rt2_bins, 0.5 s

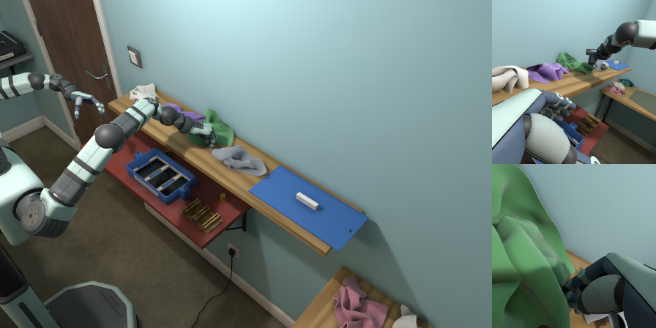R 687 -248 1147, 21 -18 -96, 74 -62 27, 0, tips 11 35 105, 18 42 105, 3 42 106, -11 39 102. L 435 177 1189, -39 -80 -46, -89 45 -1, 79, tips 12 6 104, 18 -85 105, 3 -85 105, -11 -85 102. Base. Camera -49 -1132 2116, 53 50 -69, 69 -72 1

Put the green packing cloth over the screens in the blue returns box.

0 126 127 145 128 128 128 255 128 128 128 128 128 128 128 128 128 128 128 128 128 128 128 128 128 128 5 128 128 128 128 128 128 128 128 128 128 128 128 128 128 128
